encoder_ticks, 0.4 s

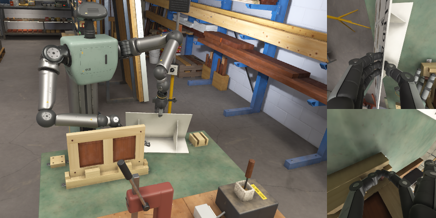R joints 37 24 -83 102 -6 -60 29, 503 62 87, 59 30 -75, 21 84 50, 0, tips 0 -7 145, 23 97 134, 0 6 147, -23 92 138. L joints 117 35 -135 111 -72 22 -56, 427 280 262, -26 17 -95, 80 -51 -31, 0, tips 0 9 145, 23 -6 146, 0 -7 146, -23 -7 146. Torso joints 933. Base. Camera 1597 -648 1033, -69 57 -44, 60 79 7
2471,2326,1099,3208,1976,1365,2373,0,0,-7,145,23,97,134,0,6,147,-23,92,138,3384,2445,515,3314,1234,2295,1412,0,0,9,145,23,-6,146,0,-7,146,-23,-7,146,933,0,0,2048

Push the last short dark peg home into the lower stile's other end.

2472,2324,1140,3173,1934,1395,2378,0,0,16,132,23,91,139,0,-28,123,-23,90,140,3382,2445,515,3312,1235,2294,1411,0,0,-14,132,23,5,140,0,4,141,-23,4,141,933,0,0,2048
